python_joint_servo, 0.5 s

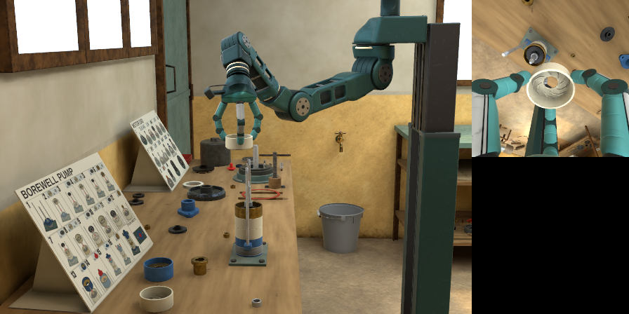R joints -39 71 68 36 -111 142, 482 408 314, 0 -1 -100, 15 -99 1, 66, tips 0 -41 152, 36 21 152, -36 21 152. Torso joints 598. Base. Camera 372 1911 565, 8 -98 -20, -100 -8 -2
arm.servo_j([-0.688, 1.235, 1.182, 0.628, -1.939, 2.484])
arm.gripper.move(0.066)
arm.move_thumb(0.000, -0.041, 0.152)
arm.move_index(0.036, 0.021, 0.152)
arm.move_middle(-0.036, 0.021, 0.152)
torso.move(0.598)
base.move(0.000, 0.000, 0.000)

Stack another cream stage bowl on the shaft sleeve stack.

arm.servo_j([-0.754, 1.280, 0.949, 0.725, -1.912, 2.197])
arm.gripper.move(0.052)
arm.move_thumb(0.000, -0.028, 0.149)
arm.move_index(0.020, 0.011, 0.147)
arm.move_middle(-0.020, 0.011, 0.148)
